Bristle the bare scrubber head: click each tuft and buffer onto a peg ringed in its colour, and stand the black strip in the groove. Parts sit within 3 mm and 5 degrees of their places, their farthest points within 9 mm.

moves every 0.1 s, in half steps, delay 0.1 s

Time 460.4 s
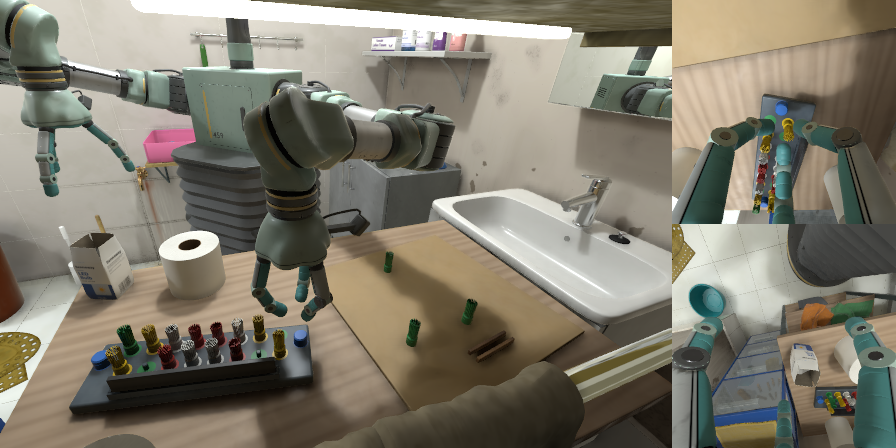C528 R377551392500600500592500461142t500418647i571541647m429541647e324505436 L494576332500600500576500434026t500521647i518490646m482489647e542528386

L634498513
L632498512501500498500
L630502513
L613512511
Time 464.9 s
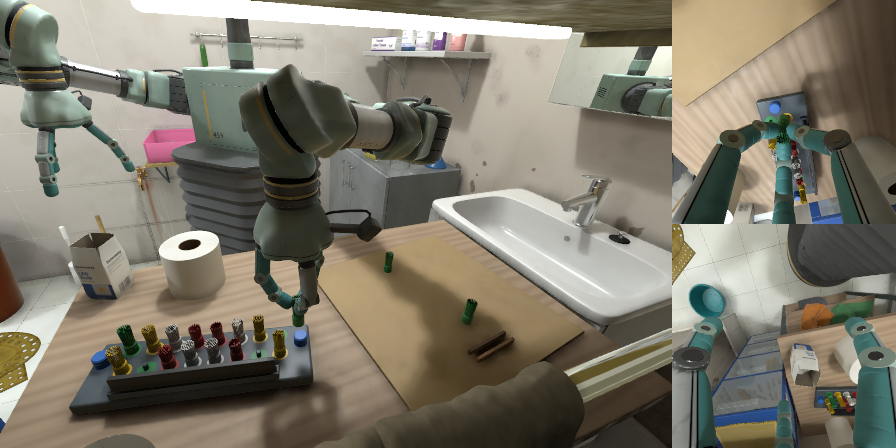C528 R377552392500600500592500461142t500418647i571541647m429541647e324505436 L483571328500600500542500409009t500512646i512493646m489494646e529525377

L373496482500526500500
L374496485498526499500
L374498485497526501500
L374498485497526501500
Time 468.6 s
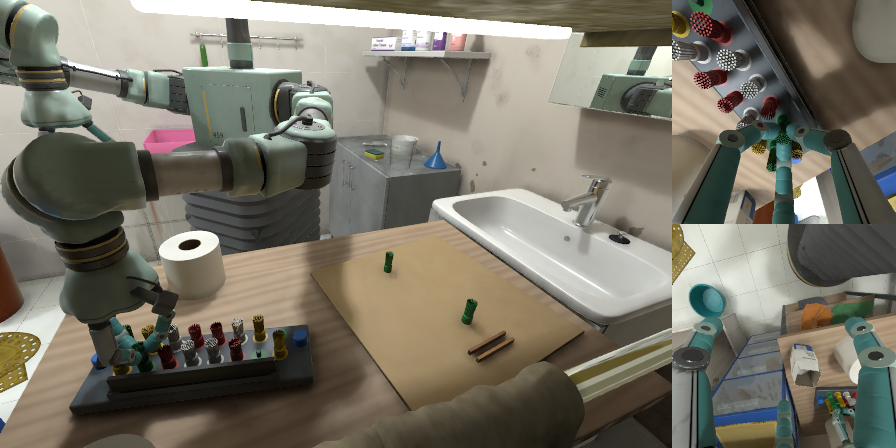C528 R377551392500600500592500461142t500418647i571541647m429541647e324505436 L435586320500600500512500401009t500512646i511493646m489494646e489531366

L501492503
hold
hold
hold
L500494504t500488494i485509491m516509490
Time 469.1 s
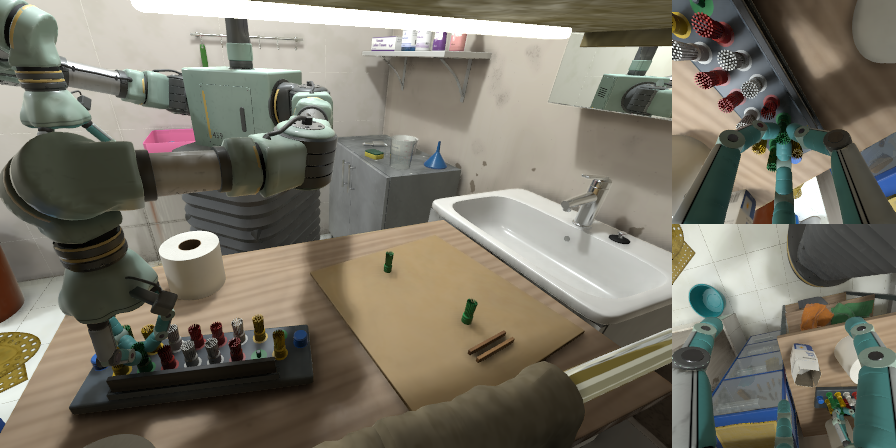C528 R377552392500600500592500461142t500418647i571541647m429541647e324505436 L435586320500600500512500401009t500512646i512493646m489494646e489531366

L501498503t500499500i499500500m501500500
Lt500501500i501499500m499499500
Lt500502500i502499500m498499500
L501492503t500503499i503499499m498499499
L500482504t500503499
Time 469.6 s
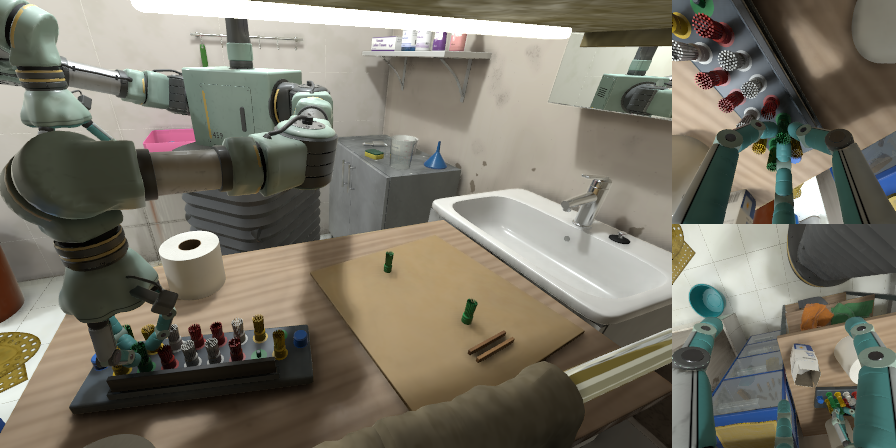C528 R377551392500600500592500461142t500418647i571541647m429541647e324504436 L436586320500600500512500401016t500515646i514491646m486492646e489531366

L508472511
L527468522t500501500i500500501m498499500
L553472537t500501501i500500501
L575480552t500502501i501500501
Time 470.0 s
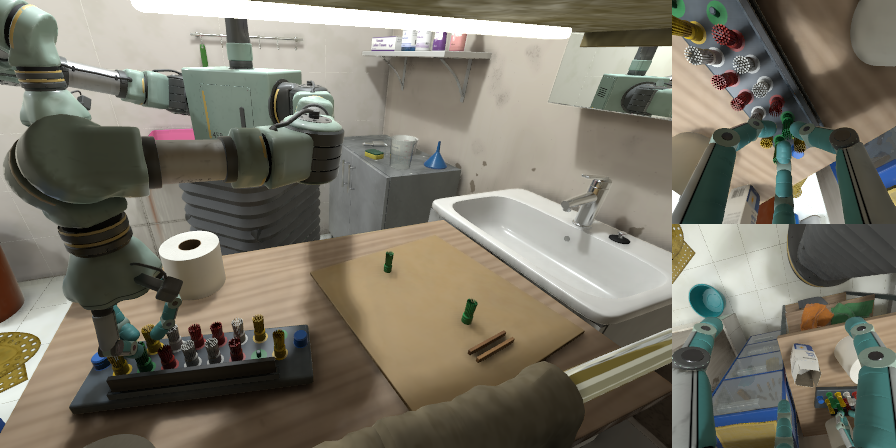C528 R377552392500600500592500461142t500418647i571541647m429541647e324505436 L439581323500600500512500401020t500517646i516491646m484491646e495528367

L592488563t500504501i502499500m497498501
L600494569
L603496571i502499500
L602498573
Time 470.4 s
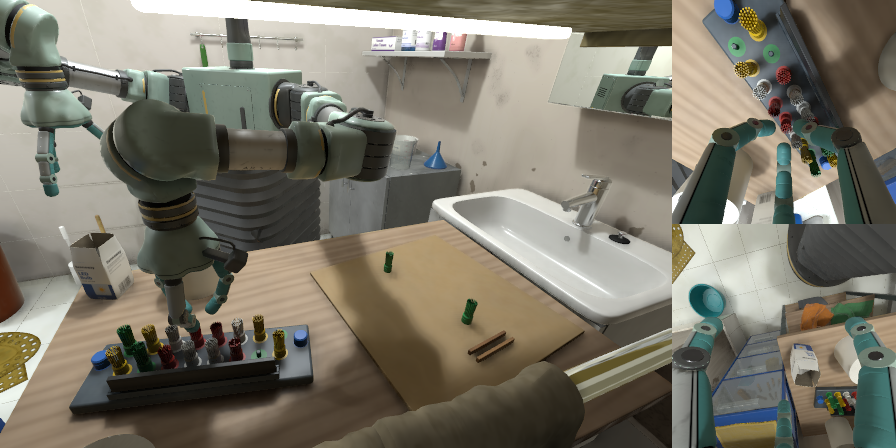C528 R377551392500600500592500461142t500418647i571541647m429541647e324505436 L457580334500600499512499401025t500521647i517490646m482490647e516529371

L602496573
L601496572
L602496570
L602498570
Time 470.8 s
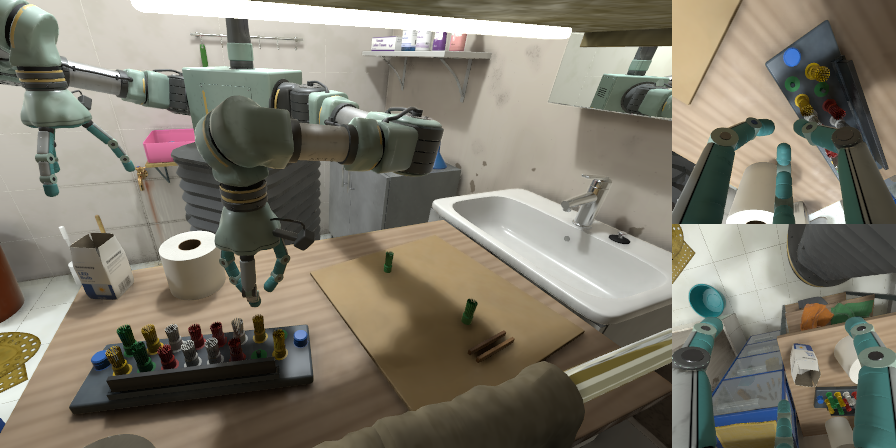C528 R377551392500600500592500461142t500418647i571541647m429541647e324505436 L475580347500600499512499401026t500521647i518489647m482489647e536529381

L603498571
L602498573
L601496572
L601496572
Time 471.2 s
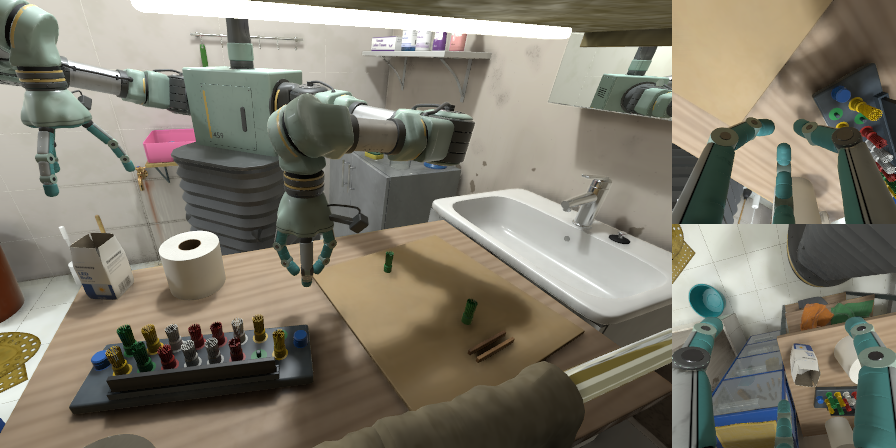C528 R377551392500600500592500461142t500418647i571541647m429541647e324505436 L494580359500600500512500401026t500521647i518489647m482489647e553529396

L602496570
L603498571
L602498570
L601498572
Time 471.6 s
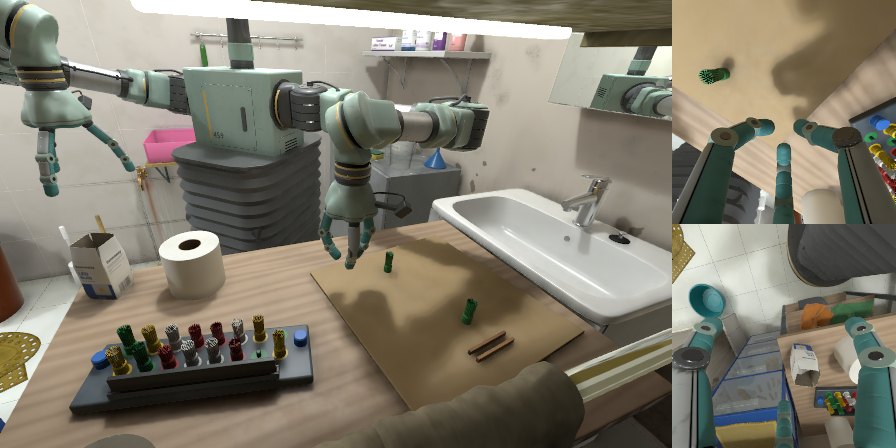C528 R377551392500600500592500461142t500418647i571541647m429541647e324505436 L512580372500600500512500401026t500521647i518489647m482489647e567527416

L594500566
L583502558
L561504543
L540508528
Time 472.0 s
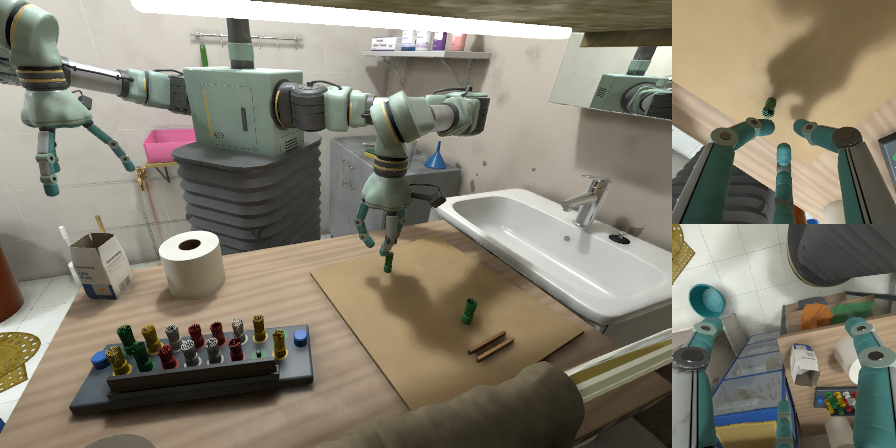C528 R377551392500600500592500461142t500418647i571541647m429541647e323505436 L528581382500600500512500401026t500521647i518489647m482489647e574524435

L519506516
L507504508
hold
hold
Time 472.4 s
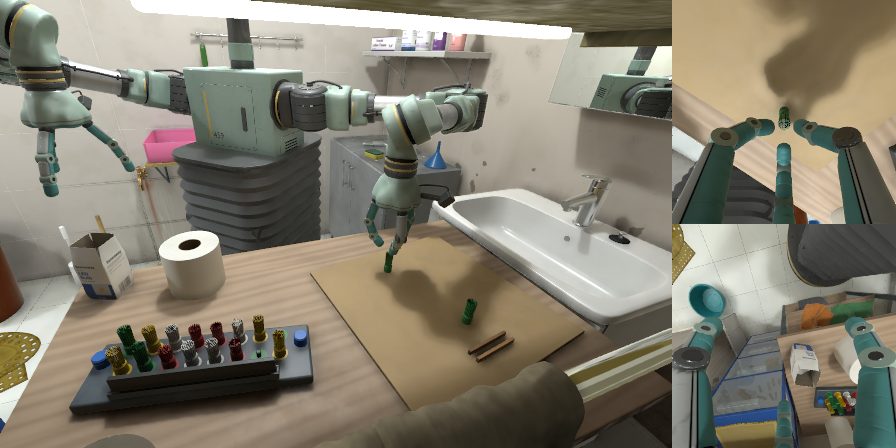C528 R377552392500600500592500461142t500418647i571541647m429541647e324505436 L531582384500600500512500401026t500521647i518489647m482489647e575523439

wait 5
L499500502
L500508500
L500516500
L500524500
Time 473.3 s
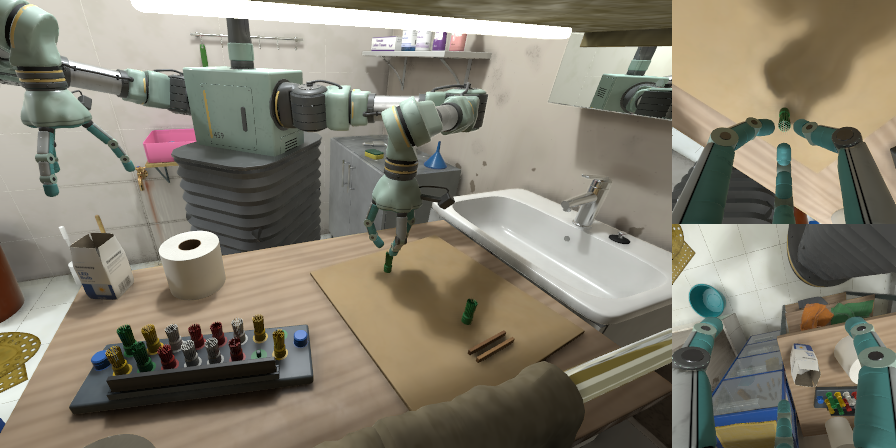C528 R377551392500600500592500461142t500418647i571541647m429541647e324505436 L531584384500600500512500401026t500521647i518489647m482489647e575523438

L500526500t500495500i496503500m505503500
L499522502
L501512503t500495500i496503500m505503500
L500504504t500495500i495502500m505503500
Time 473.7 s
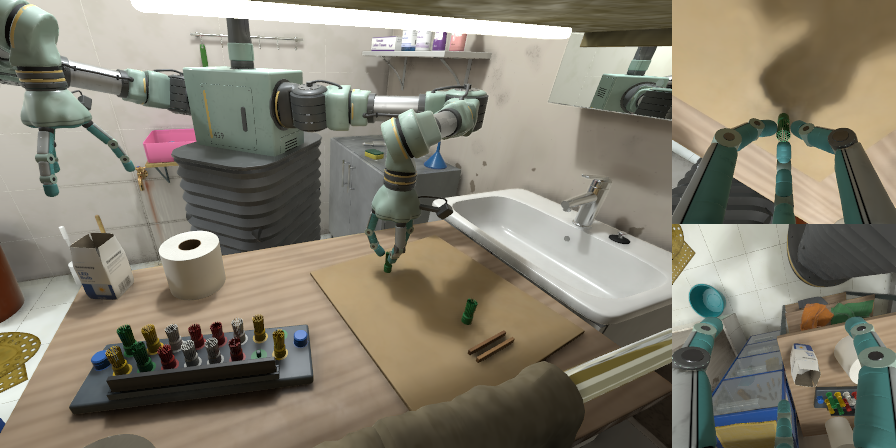C528 R377552392500600500592500461142t500418647i571541647m429541647e324505436 L531588383500600500512500401017t500516647i515492647m486492647e575524438

Lt500495500i495502500m505503500
L499498502t500499500i499500500m502501499
Lt500491495i488507493m513508492
Lt500481488i477513483m524514482
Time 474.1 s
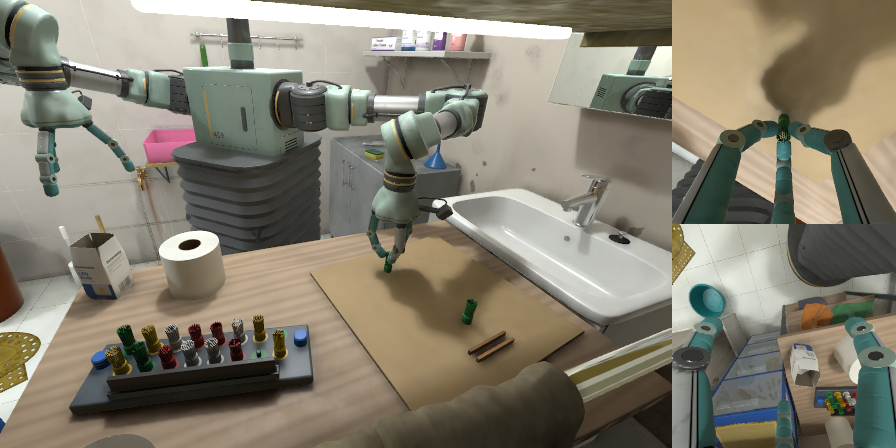C528 R377551392500600500592500461142t500418647i571541647m429541647e324505436 L531588383500600500512500401012t500514647i513493647m488493647e575524438

L499492502t500475484i470517476m530518475
L498482504t500477485
L496464500498504499500t500478486e497506492
L489446495500510500500m528518477
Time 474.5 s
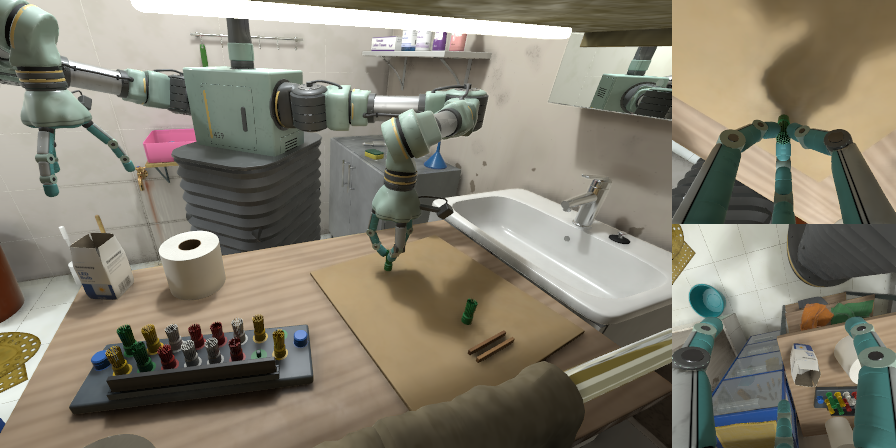C528 R377552392500600500592500461142t500418647i571541647m429541647e324505436 L531586383500600500512500401010t500512645i512494646m490493646e575524438

L473432478500518500500
L451428456500526500500
L427440435500532500500
L412458421500536500500
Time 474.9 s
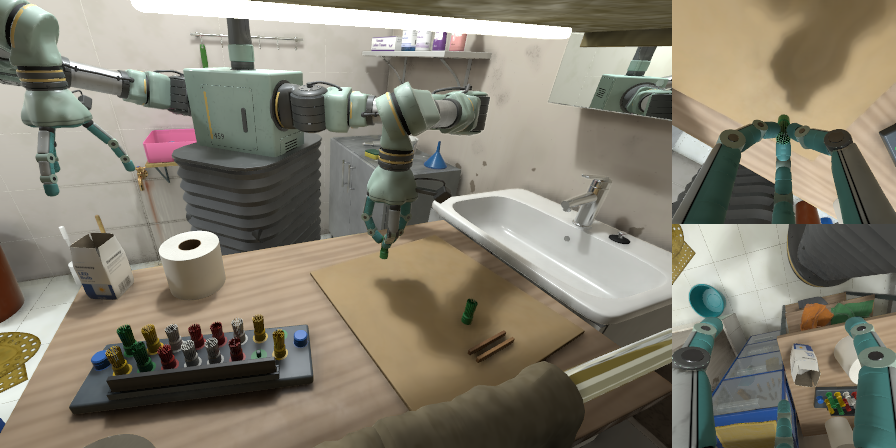C528 R377551392500600500592500461142t500418647i571541647m429541647e324505436 L524575376500600500498500400010t500512645i512494646m490493646e572525427

L404478415500536500500
L401490411500536500500
L401494411500536500500
L401496411497536501500
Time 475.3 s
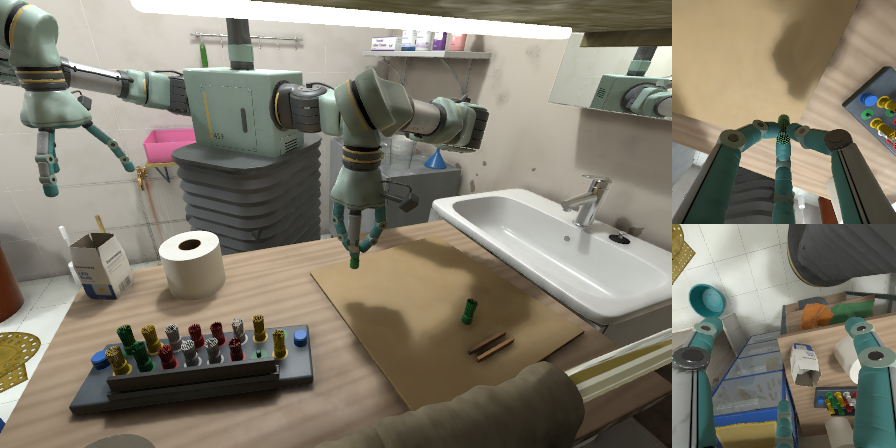C528 R377552392500600500592500461142t500418647i571541647m429541647e324505436 L506572360500600501475501403010t500512645i512494646m490493646e559529403

L401496411497534501500
L401498411498534499500
L408498419498532499500
L421502430498526499500
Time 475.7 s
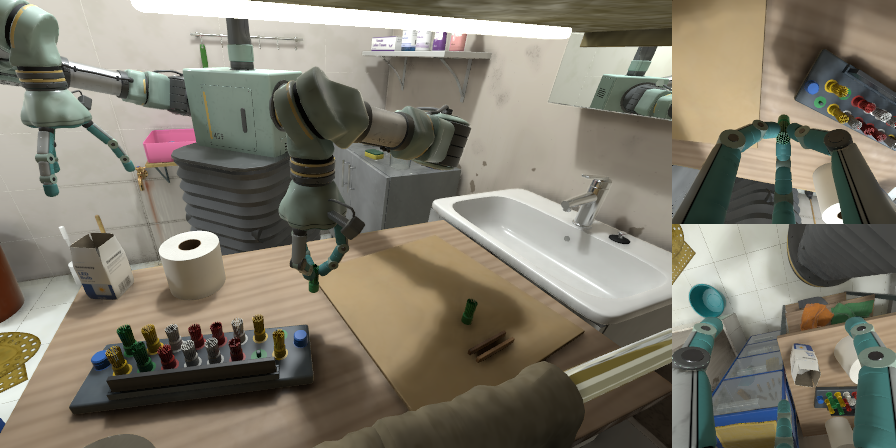C528 R377552392500600500592500461142t500418647i571541647m429541647e324505436 L489572344500600501455501411010t500512645i512494646m490493646e542530386

L441504449497518501500
L460508467
L478506485i470515477
hold
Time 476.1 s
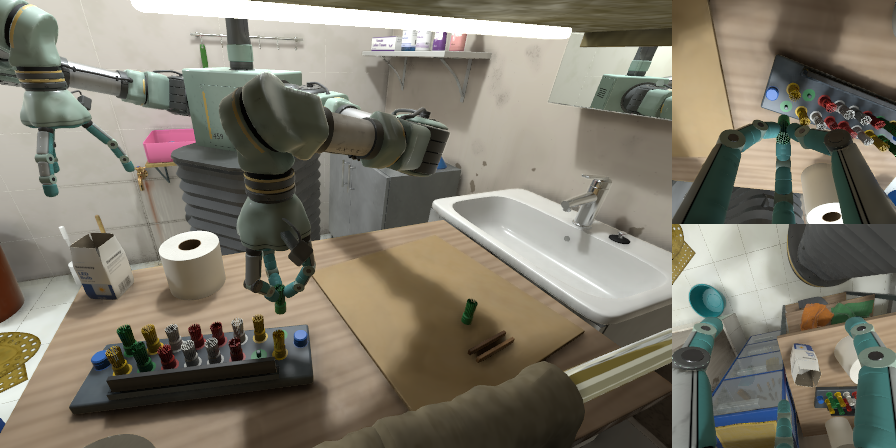C528 R377552392500600500592500461142t500418647i571541647m429541647e324505436 L480574336500600500448500415009t500512645i512493646m490493646e534530380

hold
L499498502
hold
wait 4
L500506504
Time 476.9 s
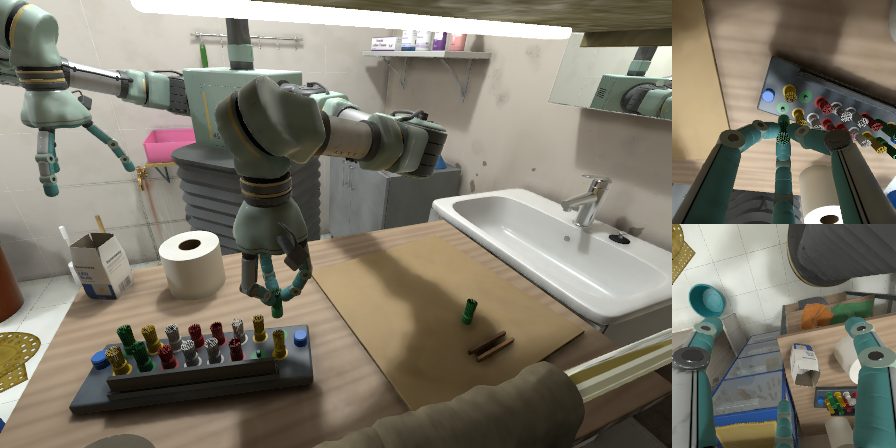C528 R377551392500600500592500461142t500418647i571541647m429541647e324505436 L480574336500600500448499415009t500512645i512493646m489493646e533531380

L502516505
L502526505
L501530503
L499530502
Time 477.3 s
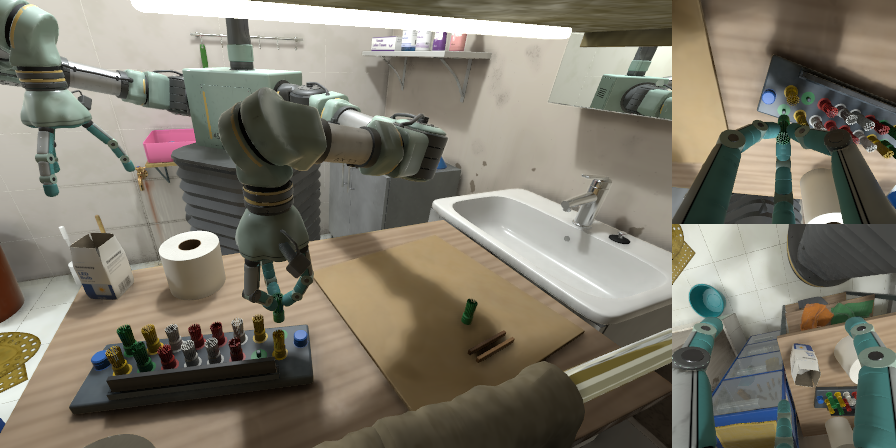C528 R377551392500600500592500461142t500418647i571541647m429541647e324505436 L480579336500600500448500414009t500512645i512493646m489493646e534533380

L499526502
L498520504
L498516504
L498516504
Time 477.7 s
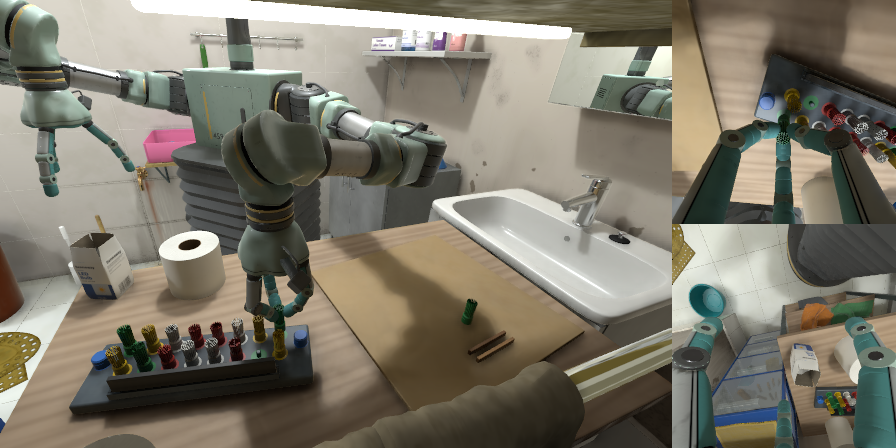C528 R377552392500600500592500461142t500418647i571541647m429541647e324505436 L480583336500600500448500414009t500512645i512493646m489493646e534535381

L499516502
L499518502m527519477
L499516502
hold
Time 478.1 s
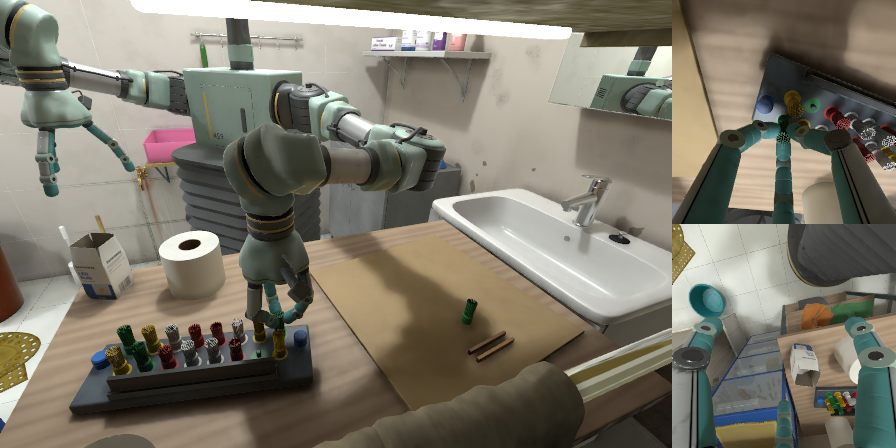C528 R377551392500600500592500461142t500418647i571541647m429541647e324505436 L480586336499600499448499414009t500512645i512493646m489493646e534537381

hold
L501510503
hold
hold
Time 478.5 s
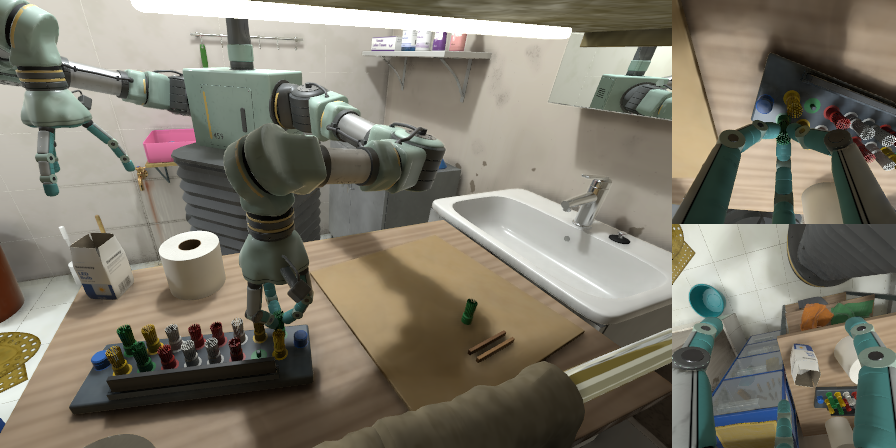C528 R377551392500600500592500461142t500418647i571541647m429541647e324505436 L480586336499600499448499414009t500512645i511493645m489493646e534537381

Lt500478486i472516478m529517477
L501500503
L501492503
hold
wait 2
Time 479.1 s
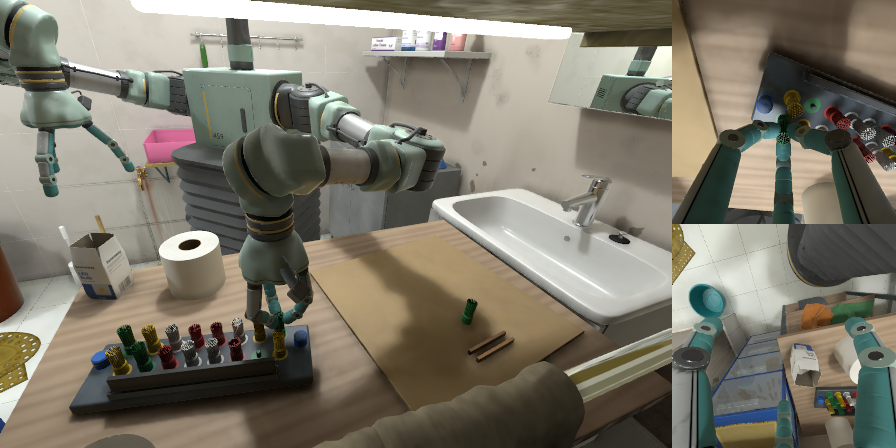C528 R377552392500600500592500461142t500418647i571541647m429541647e324505436 L480586336500600500448500414009t500512645i512494646m490493646e534537381

hold
L498492504
hold
Lt500483490i477513485m523514484
